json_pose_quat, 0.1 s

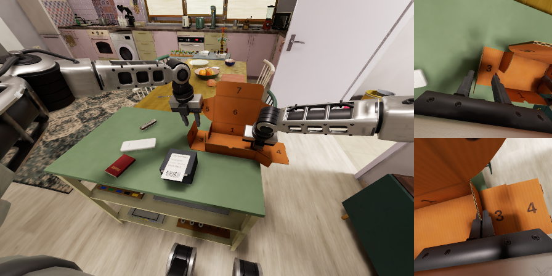R 558 -100 17, 43 -2 -90, -6 -100 0, 2. L 555 161 95, 14 -11 -98, -2 -99 11, 40. Base. Camera 119 16 434, 72 14 -68, 19 -98 0
{"right": {"position": [0.558, -0.100, 0.017], "rotation": [0.006, 0.975, -0.030, 0.222], "gripper": 0.002}, "left": {"position": [0.555, 0.161, 0.095], "rotation": [0.055, 0.996, -0.006, 0.070], "gripper": 0.040}, "base": [0.000, 0.000, 0.000]}

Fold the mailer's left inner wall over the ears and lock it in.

{"right": {"position": [0.555, -0.102, -0.003], "rotation": [0.010, 0.977, -0.034, 0.208], "gripper": 0.000}, "left": {"position": [0.558, 0.166, 0.067], "rotation": [0.061, 0.996, -0.005, 0.066]}}
